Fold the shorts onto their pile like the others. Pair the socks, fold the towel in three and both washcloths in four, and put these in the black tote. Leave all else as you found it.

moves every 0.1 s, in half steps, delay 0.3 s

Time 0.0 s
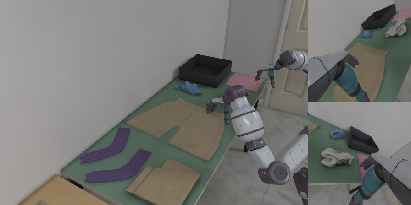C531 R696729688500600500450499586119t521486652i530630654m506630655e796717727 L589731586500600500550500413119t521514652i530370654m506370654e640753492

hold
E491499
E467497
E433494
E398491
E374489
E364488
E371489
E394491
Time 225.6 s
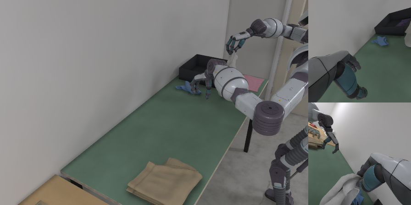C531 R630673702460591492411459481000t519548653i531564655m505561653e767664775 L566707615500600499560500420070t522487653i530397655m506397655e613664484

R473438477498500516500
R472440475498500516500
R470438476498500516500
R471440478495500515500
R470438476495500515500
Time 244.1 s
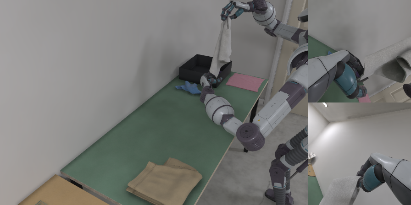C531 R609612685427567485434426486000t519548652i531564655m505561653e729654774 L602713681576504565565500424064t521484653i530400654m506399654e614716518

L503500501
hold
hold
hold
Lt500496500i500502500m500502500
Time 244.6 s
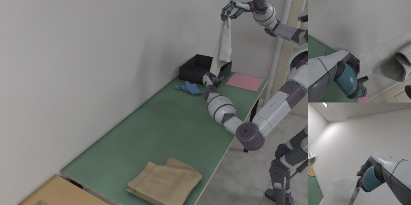C531 R609612685427567485434426486000t519548652i531564655m505561653e729654774 L605712684574504567567500426064t521484653i530400654m506399654e613716519

Lt500493500i500505500m500504500
Lm500504500
Li500505500m500504500
Lt500497500i500505500m500504500
Lm500504500
Lt500497500i500504500m500504500
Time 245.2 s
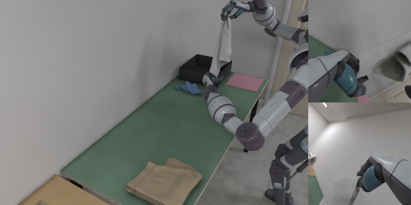C531 R609612685427567485434426486000t519548652i531564655m505561653e729654774 L605712684574504567567500426054t521478653i530405654m506403654e613716519

Lt500497500i500504500m500504500
Li500504500m500504500
Lt500497500i500504500m500504500
Lt500497500i500504500m500504500
Lt500497500i500504500m500504500
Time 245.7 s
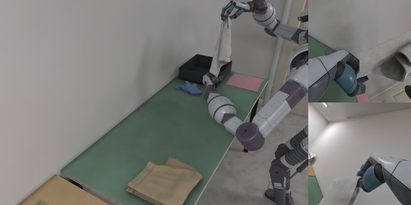C531 R609612685427567485434426486000t519548652i531564655m505561653e729654774 L605712684574504567567500426044t522474653i530411654m506409654e613716519

Lt500497500i500504500m500504500
Lt500497500i500504500m500504500
Lt500497500i500504500m500504500
Lt500497500i500504500m500504500
Lt500496500i500504500m500504500
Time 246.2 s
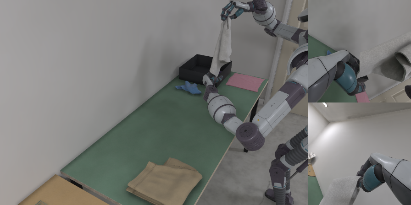C531 R609612685427567485434426486000t519548652i531564655m505561653e729654774 L605712684574504567567500426034t522471653i530417654m506415654e613716519

Li500504500m500504500
Lt499496500i500504500m500504500
Lt499496500i500504500m500504500
Lt500496500i500504500m500504500
Lt500496500i500505500m500504500
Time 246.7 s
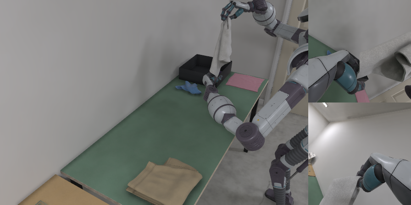C531 R609612685427567485434426486000t519548652i531564655m505561653e729654774 L605712684574504567567500426023t522466653i530423654m506421654e613716519

Lt500496500i500505500m500504500
Lt500496500i500505500m500504500
Lt500496500i500505500m500504500
Lt500496500i500505500m500504500
Lt500496500i500505500m500504500
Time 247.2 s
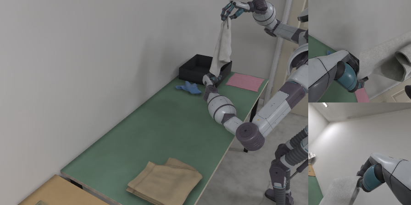C531 R609612685427567485434426486000t519548652i531564655m505561653e729654774 L605712684574504567567500426011t521460653i530430655m506427654e613716519

Lt500496500i500506499m500504500
Lt500495500m500504500
Lt500494500m500504500
Lt500498499m500505500
Lt500499499i500502499m500505500
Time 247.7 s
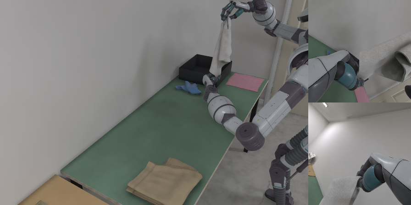C531 R609612685427567485434426486000t519548652i531564655m505561653e729654774 L605712684574504567567500426002t522456654i530436655m506433654e613716519

Lt500488496i500507497m500503498
Lt502474491i499515494m500505496
Lt504462485i499523490m501509494
Lt504462483i498525488m501510494
Li499526488
